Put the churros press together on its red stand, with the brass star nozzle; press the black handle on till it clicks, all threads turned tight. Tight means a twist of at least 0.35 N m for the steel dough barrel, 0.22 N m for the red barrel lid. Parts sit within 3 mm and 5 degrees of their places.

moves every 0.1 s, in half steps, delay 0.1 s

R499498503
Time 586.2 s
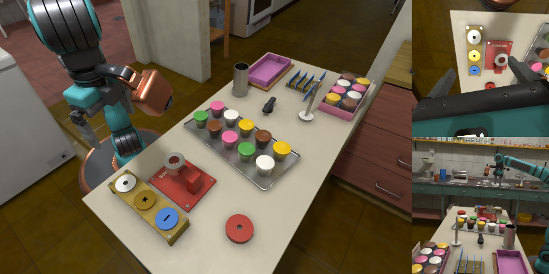C546 R445590348500600500541500591110

B499497500
B497488500
B495476500
B492464500
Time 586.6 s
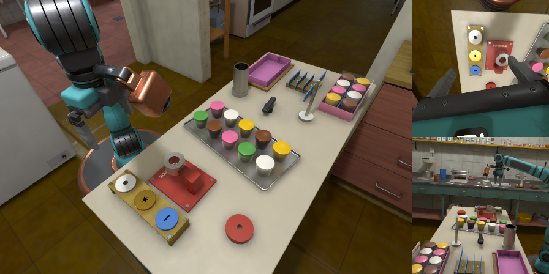C546 R444590347500600500541500591110

B489454500
B487445500
B485439499
R498498501 B484434499
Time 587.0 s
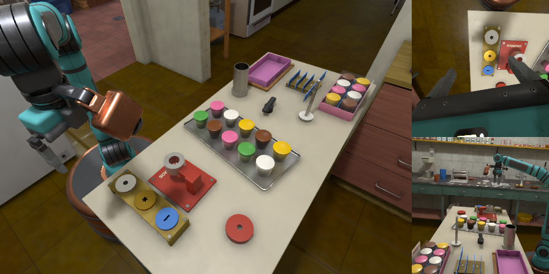C546 R431590330500600500541500591110

B484432500
B484432500
B485435500
B486440499
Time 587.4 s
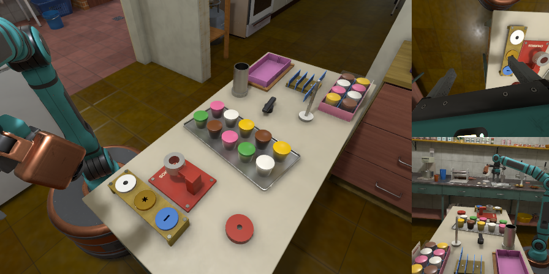C546 R413590308500600500542500591110

B488447500
B490457500
B492467500
B495479499
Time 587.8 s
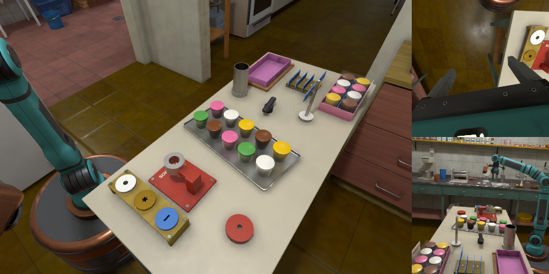C546 R401590291500600500542500591110

hold
hold
hold
hold
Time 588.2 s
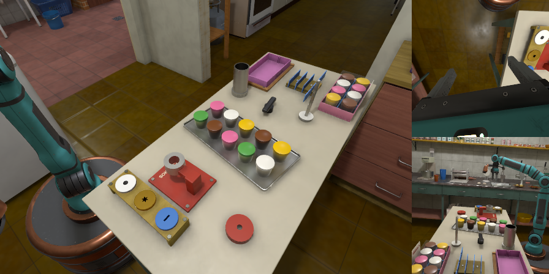C546 R399590289500600500542500591110

hold
hold
hold
R512508516498500496470
R528522533497502493500
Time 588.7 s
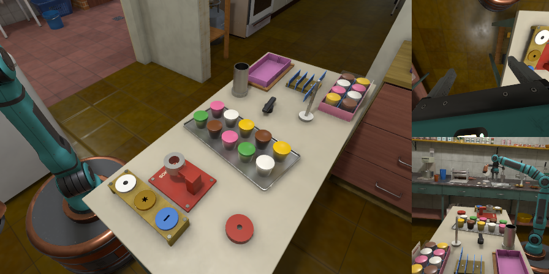C546 R398590288500600500542500591110

R550538556494504487500
R566550573489506481500
R578558585487506475500
R585560591484506470500
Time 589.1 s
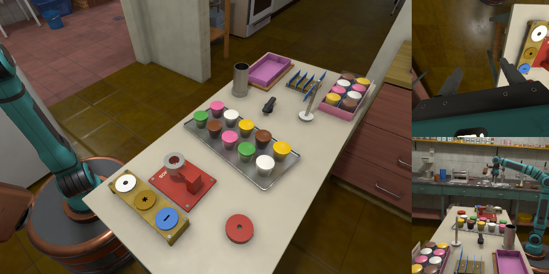C546 R405596295506600497543500590080

R586560593483508466500
R587560593483508464500
R588560594480508463500
R586560593481508462500
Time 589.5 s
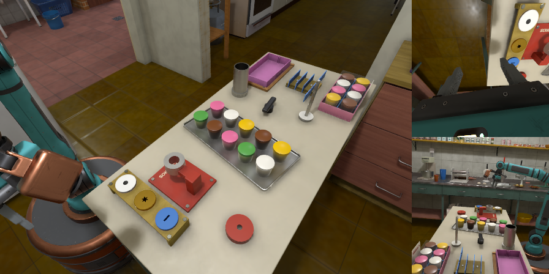C546 R420606310523597487547501588080

R587562589479508463500
R585564586481508465500
R586568580482506468500
R580568572485506474500
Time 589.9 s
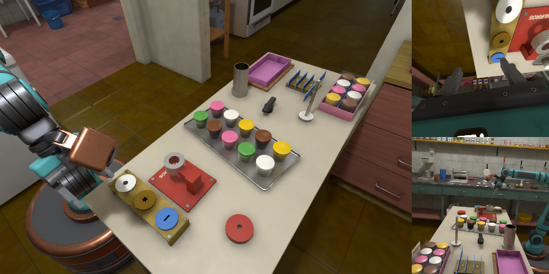C546 R435617325540588475552501586080

R567562554489504480500
R550550536493502485500
R530532520
hold
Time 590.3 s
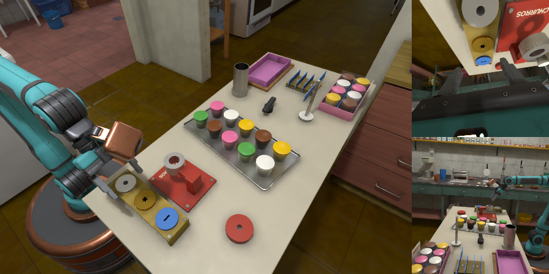C546 R447628335550580467554501584080

hold
hold
hold
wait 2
R496496501
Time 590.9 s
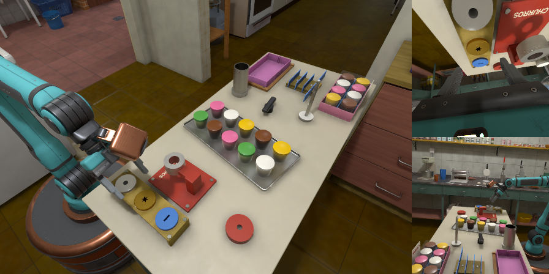C546 R449630336551579467554500584080

hold
hold
R508516493
R519538488
R528562483
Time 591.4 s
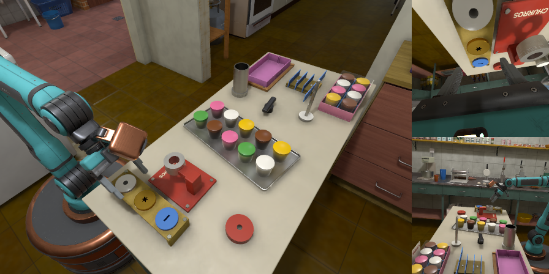C546 R448630336552579467554500584080

R526570483
R521562487
R512546492
R505526496
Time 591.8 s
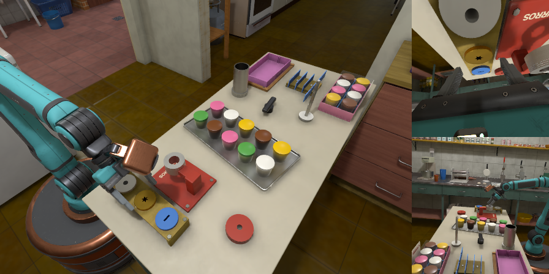C546 R453641333551579467554500584080

hold
hold
hold
hold
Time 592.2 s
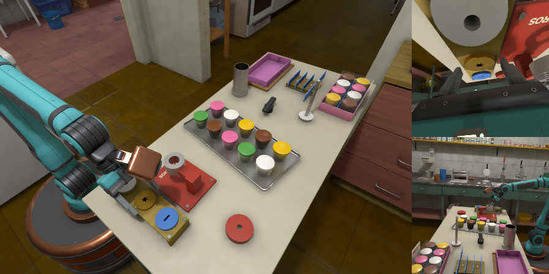C546 R454645332551579467554500584080

R498498501500500500476
hold
hold
hold
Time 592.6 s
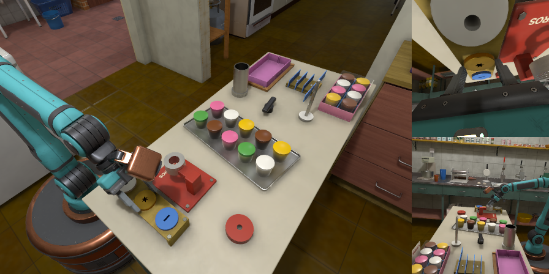C546 R454645332551579467554500584061

R498488501
R498468501500500500495
R501436504
R506404513500496500500
R520384529499490498500
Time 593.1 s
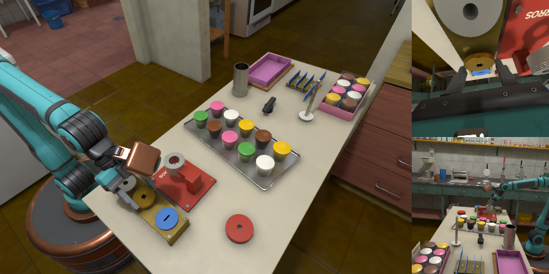C546 R454639332551579467554500584061

R539378553499484498500
R558390577499478498500
R573406594500476500500
R574436598500476500500
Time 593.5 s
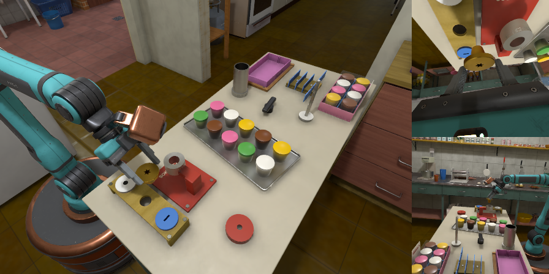C546 R461620341554579472546500589061

R571470592500480500500
R554506572500484498500
R535532548
R515538525502494498500
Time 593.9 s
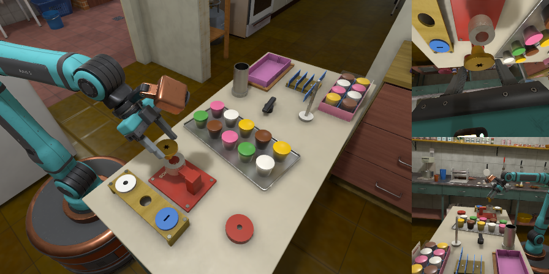C546 R473616355557579477536501593061

R503526510
hold
hold
hold
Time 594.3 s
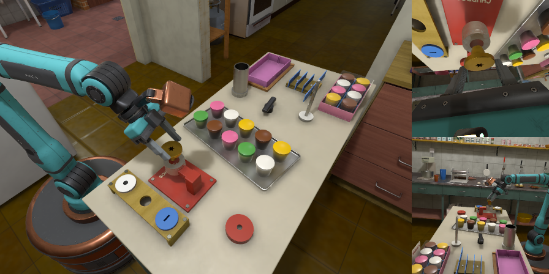C546 R474620357558579479534500594061

R498514502
R498530502
R500546502
R498548502
R498542500500500502500
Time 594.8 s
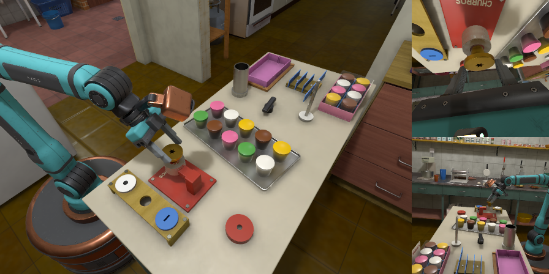C546 R474625358558579479534500594061

R498530500
R498516500
hold
hold
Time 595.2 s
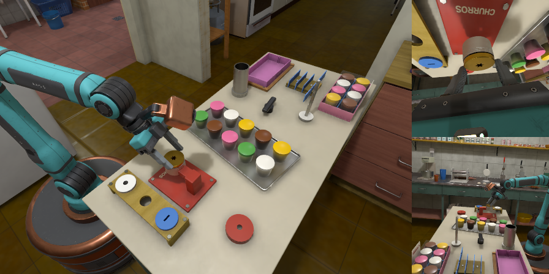C546 R474631357557580479534500594061

hold
R498498500500500500528
hold
hold
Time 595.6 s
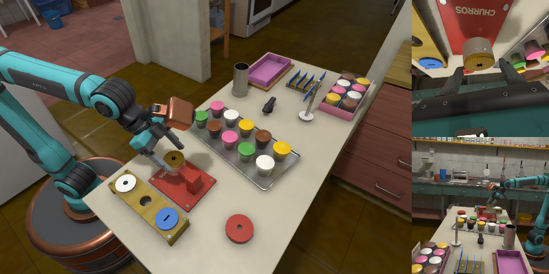C546 R474631357557580479534500594086

hold
R498494502
R494476504500498500500
R495452512500494502500
R503428538501484508500
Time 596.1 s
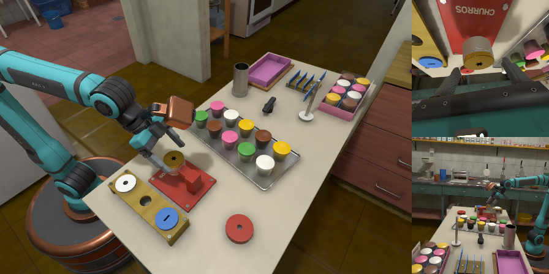C546 R474630358557580480534500594089

R517418567503474516500
R534424594505464522500
R543436609507456526500
R550452617506452530500
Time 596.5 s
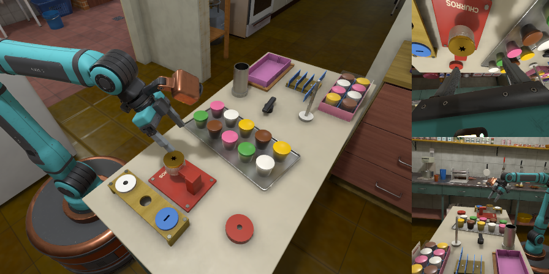C546 R477617369552585489519501598089

R552464620502448532500
R554472619500446532500
R554478619498442534500
R556482618496440534500
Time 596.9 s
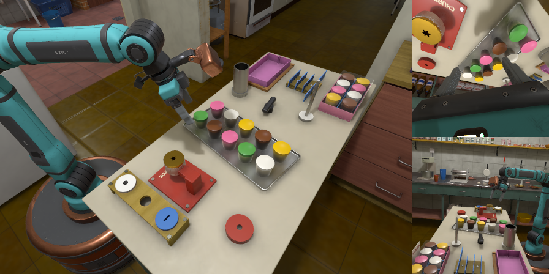C546 R486611388536593503489501599089

R557486618492438533500
R559488619490436531500
R559490618486434529500
R562494618485432526500
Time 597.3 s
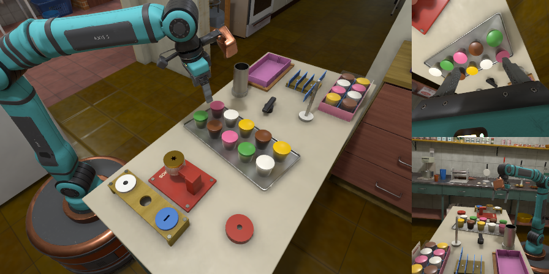C546 R495609406519598507459501591089

R564496620486432522500
R568498620488432516500
R569500622490432510500
R571504622494434505500
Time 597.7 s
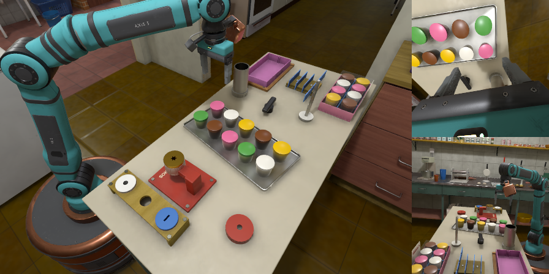C546 R507608429502600501423501564089

R572508624497438502500
R573512624501442502500
R574516624500444500500
R573522622502450499500
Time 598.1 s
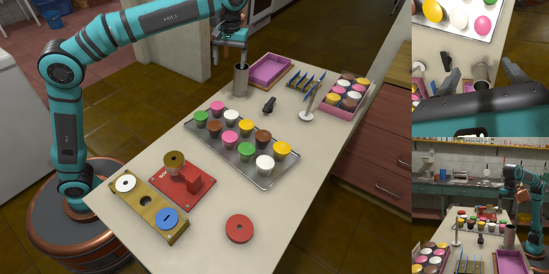C546 R520610450500600500405500532089

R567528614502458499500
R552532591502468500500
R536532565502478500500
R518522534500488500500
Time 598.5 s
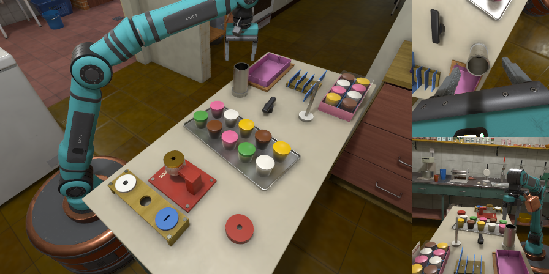C546 R531615468500600500400500508089

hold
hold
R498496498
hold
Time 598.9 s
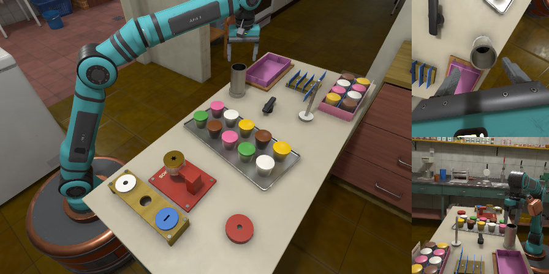C546 R533617471500600500400500504089

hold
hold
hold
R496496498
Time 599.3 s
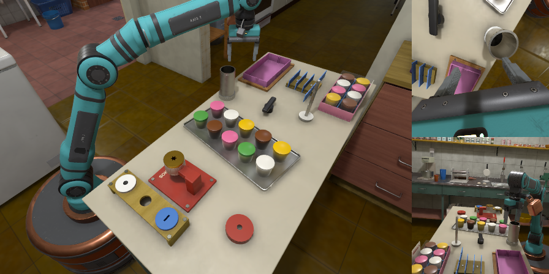C546 R533617471500600500400500505089

hold
hold
R478498491
R457502486
R431504477
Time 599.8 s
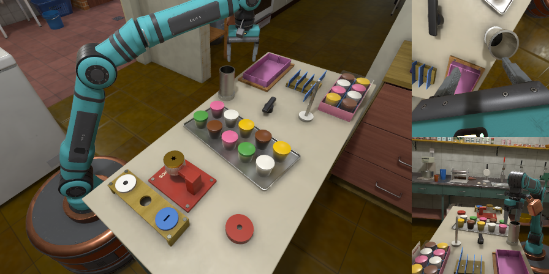C546 R532618471500600500400500505089

R421510474
R431530477
R451548484
R474562491
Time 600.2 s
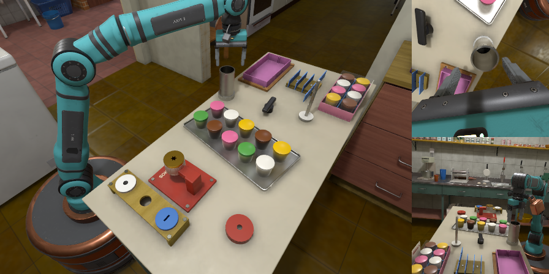C546 R520621467500600500400500505089

R488564497
R494552498
R496540498
R496522498
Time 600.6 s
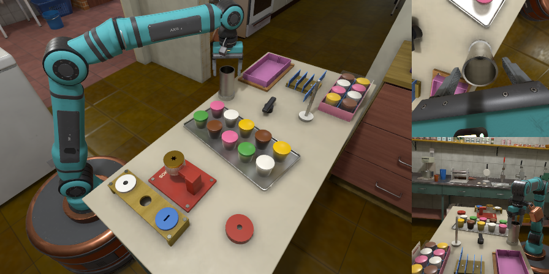C546 R518631466500600500400500505089

R498510498
hold
hold
hold
R496496500500500500472
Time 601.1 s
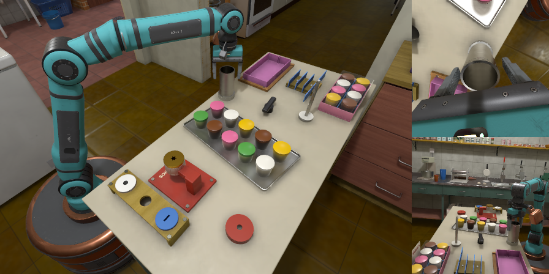C546 R518634466500600500400500505089

hold
hold
hold
R498492498
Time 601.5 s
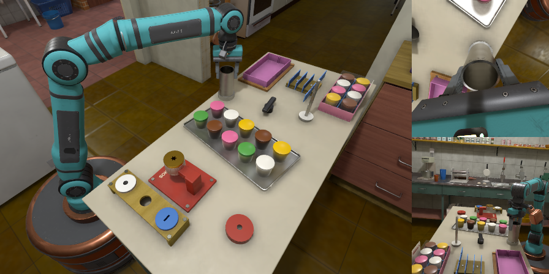C546 R518634466500600500400500505064

R496474496502496500496
R493452488502494500500
R482424465500488498500
R470406437500482498500
R459400411500474498500
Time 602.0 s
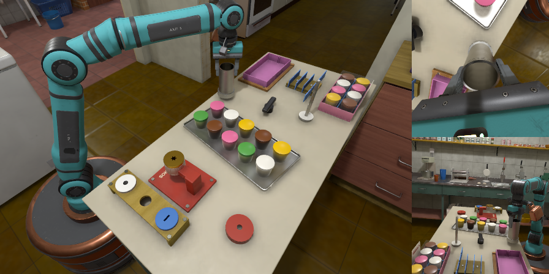C546 R518628464500600500400500501064

R452402393500470500500
R450412385500468500500
R448418380498466500500
R446426376500462500500
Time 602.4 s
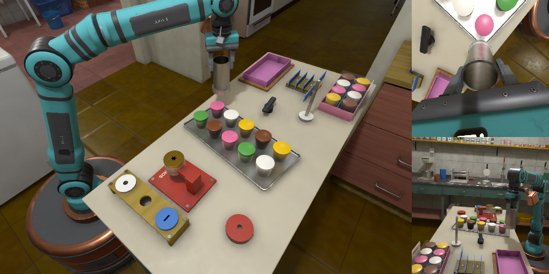C546 R511613448500600501401501485064

R444430374498460500500
R443438371500460500500
R442444369498458499500
R441454367499458502500
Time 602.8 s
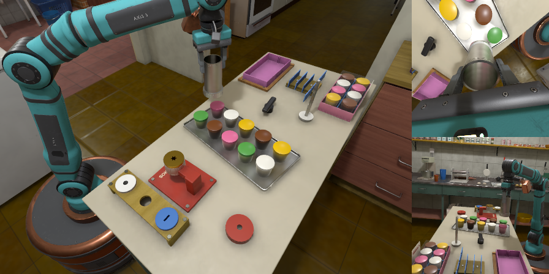C546 R502601427501600501407501463064

R441460364497458501500
R439470363497458501500
R439478361498460499500
R438486361500460500500
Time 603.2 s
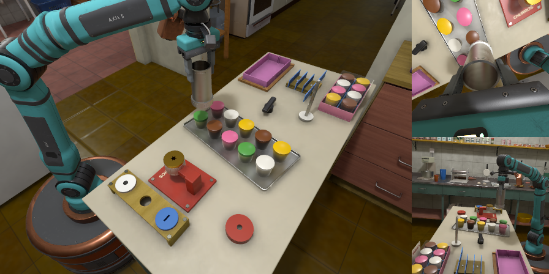C546 R492595405500600501419500441064

R440494359500462500500
R440506359499464501500
R440516361497468500500
R442532368497472500500
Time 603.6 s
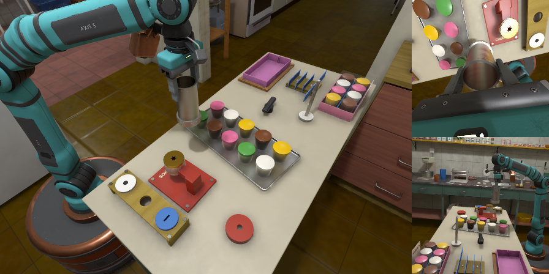C546 R482593382500600501435501424064

R447542379497476500500
R459550411498480501500
R474550443498486501500
R487536475
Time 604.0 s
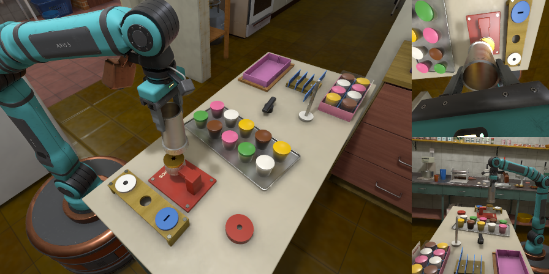C546 R474600361500600501447501415064

hold
hold
hold
hold
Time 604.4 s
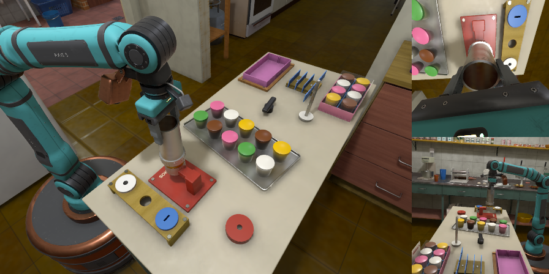C546 R472605358500600500450500413064

hold
hold
R499498503
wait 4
R497498499
R497502499
